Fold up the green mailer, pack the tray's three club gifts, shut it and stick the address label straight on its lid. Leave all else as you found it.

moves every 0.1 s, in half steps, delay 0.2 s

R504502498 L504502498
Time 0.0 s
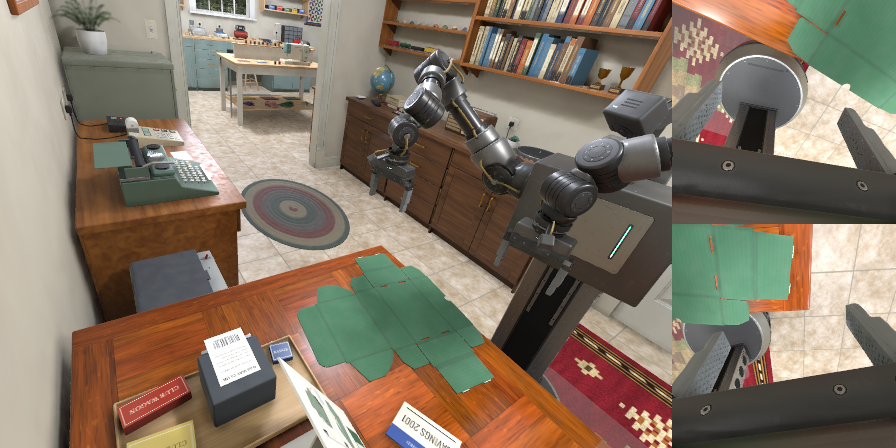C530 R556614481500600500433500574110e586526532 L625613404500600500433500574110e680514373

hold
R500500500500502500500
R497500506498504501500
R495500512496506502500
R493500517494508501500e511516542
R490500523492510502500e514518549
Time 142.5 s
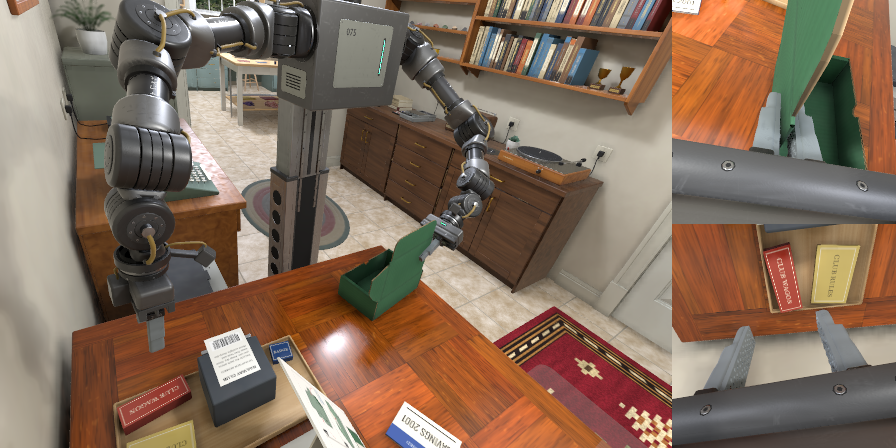C530 R441618348493600494563500422059e431518404 L576632439435550442433500574008e628566535

hold
L500500500
R500506500
R500512500e500512500 L500498500e505506502
R500518500e500520500 Le511512503
R500524500e498526501 Le514516504
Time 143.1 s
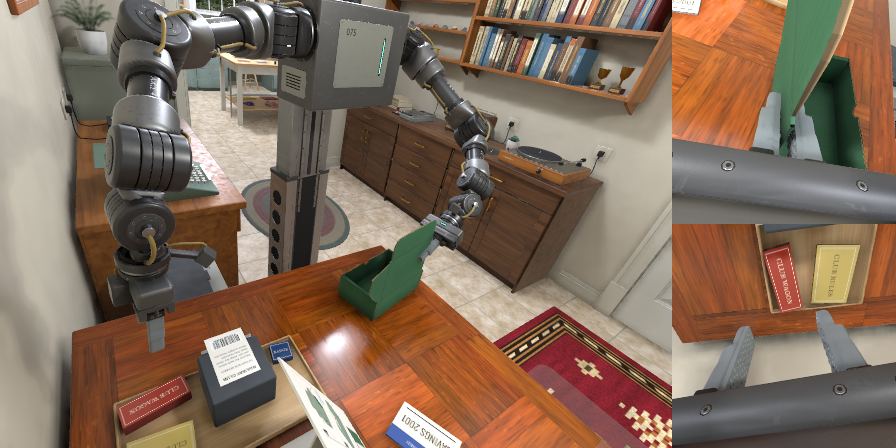C530 R441618348493600495563500422059e431518404 L575632439435550442433500575008e628566535

R500528500e498528501 Le514516504
R500534500e500534500 Le515518503
R500536500e500538500 Le516522505
R500540500e500542500 Le516524505
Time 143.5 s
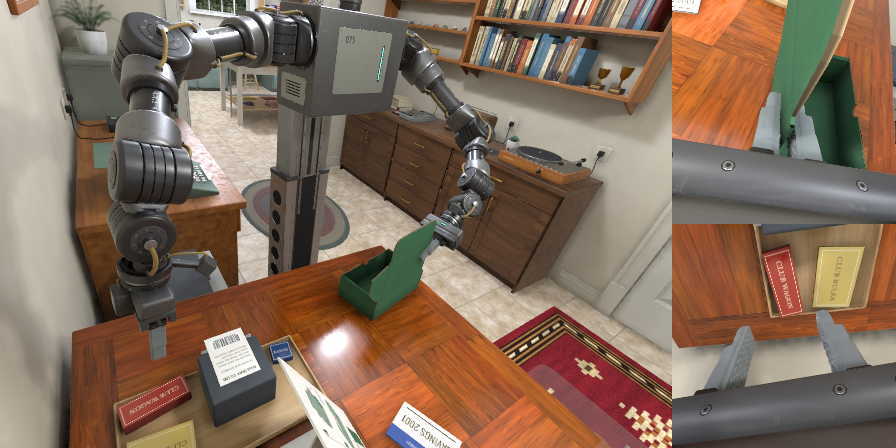C530 R440624348493600495563500422059e431525404 L575632439436550442433500574008e632571536

R500542500e500542500 Le516524505
R500542500e500542500 Le515524503
R501540502e498542501 Le515524503
R501538502e498540501 Le513522502
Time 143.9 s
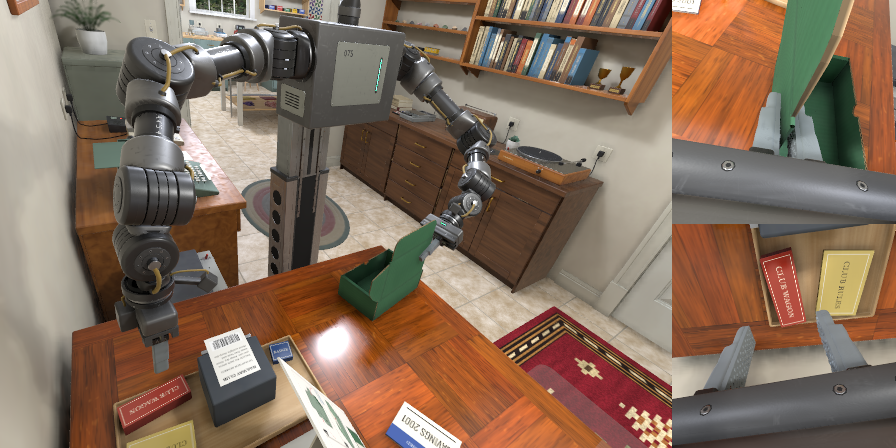C530 R440633348493600495563500422059e431534404 L575632439436550442433500574008e635576537

R500536500e500536500 Le513520502
R500532500e500532500 Le510518502
R500526500e500528500 L500500500e507516501
R498522501e500522500 Le505512502
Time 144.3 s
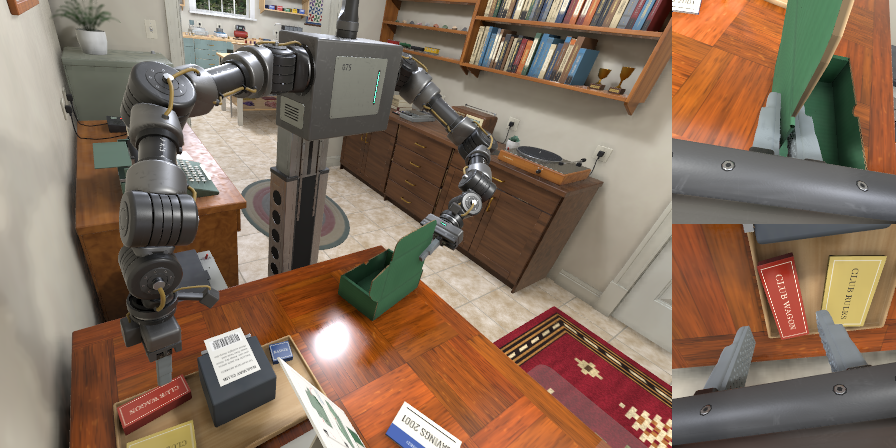C530 R441641348493600494563500422059e431542404 L576632439436550442433500574008e638580538

R500516500e502516499 L500502500
R501508502e498510501 L500500500
Re498502501
hold
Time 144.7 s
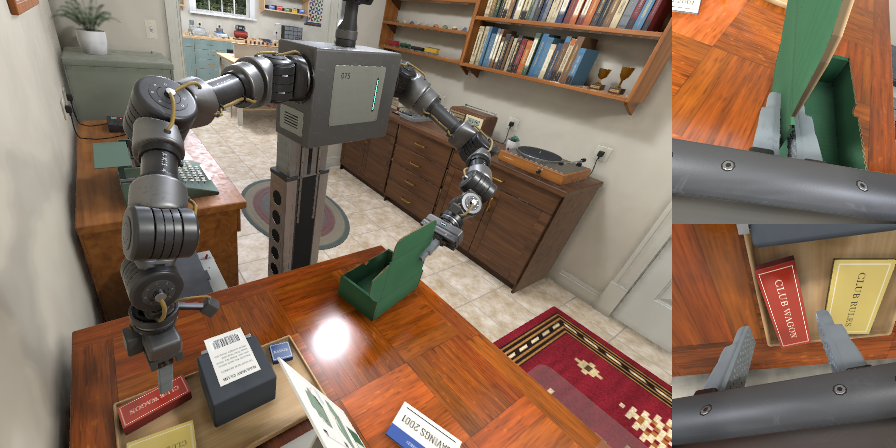C530 R441645348493600495563500422059e431545404 L575632439435550442433500575008e639582538

hold
R500500500
hold
R498516496
R494544492500496500500
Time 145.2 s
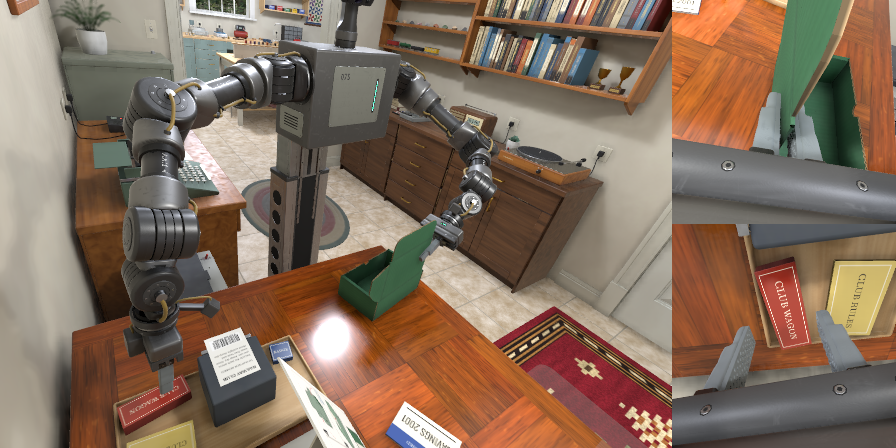C530 R441645348493600494563500422059e431545404 L576632439435550442433500575008e639582538

R494562492
R497562495
R501548497
R501534502
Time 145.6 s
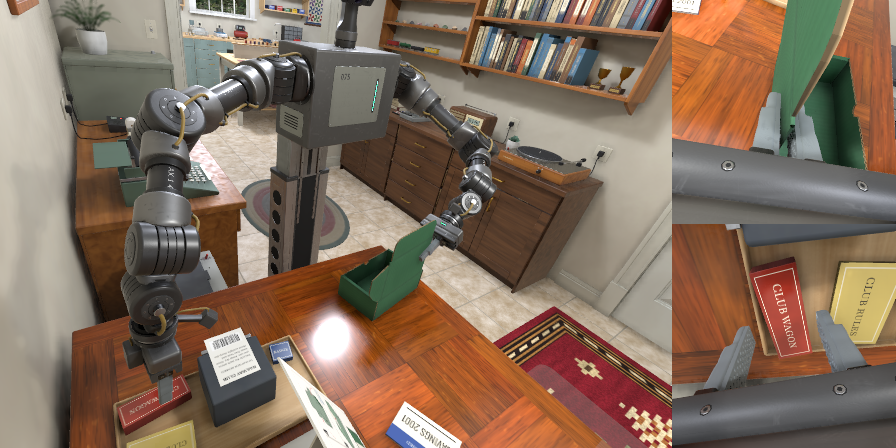C530 R440655347493600495564500423059e437553403 L575632439435550442433500575008e639582538

R499520503
R500512500
hold
hold
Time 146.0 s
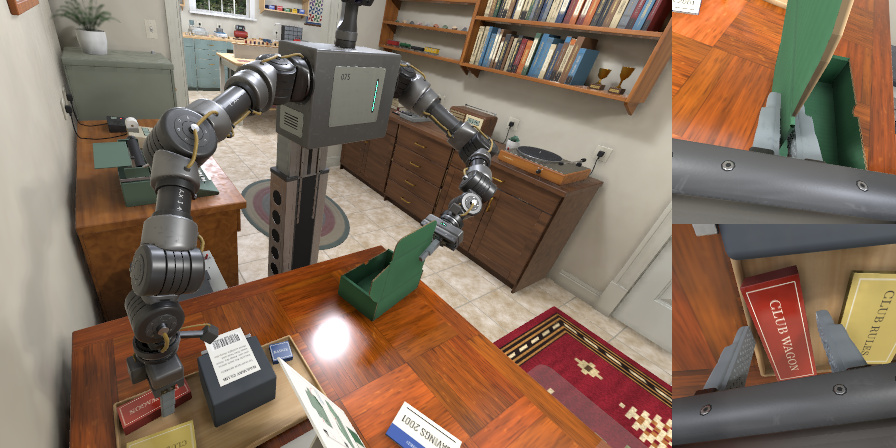C530 R440661347493600495564500423059e439557403 L576632439435550442433500574008e639582538

hold
R500500500500500500479
hold
hold
hold
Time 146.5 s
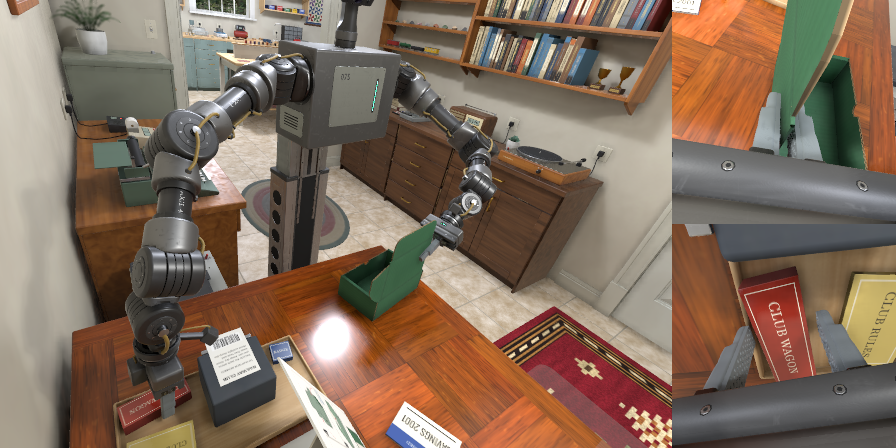C530 R440662347493600494564500423059e439557403 L575632439435550442433500574008e639582538

hold
hold
R500492500500500500493
R500478500
R498458501
